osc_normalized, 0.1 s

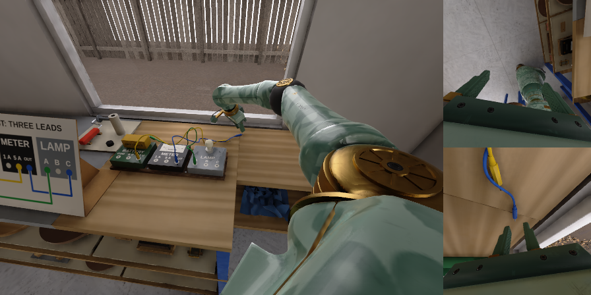R 499 -663 51, -15 -43 -89, 94 -34 1, 26. L 489 310 333, -7 0 -100, 0 -100 0, 110. Base. Head -52 41. Camera 143 -67 521, 47 -59 -65, -79 -62 0

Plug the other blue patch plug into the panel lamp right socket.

[0.010, 0.013, -0.027, 0.001, 0.000, -0.085, 0.52, 0.000, 0.000, 0.000, 0.000, 0.000, 0.000, -1.00, 0.000, 0.000, 0.000, 0.000, 0.000]
